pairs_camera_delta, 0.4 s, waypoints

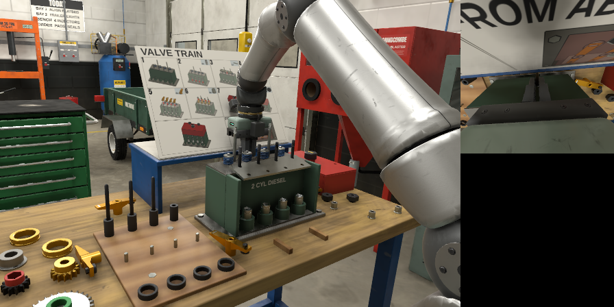R 47 22 919, -4 97 26, 83 -11 55, 7. Base. Camera 366, 4 -97 -26

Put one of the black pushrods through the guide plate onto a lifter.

position x=+118 y=-15 z=+70 rotation rx=+0.2 ry=+0.2 rz=-0.3 grip=-7 | base forward=+0 left=+0 turn_left=+0.0
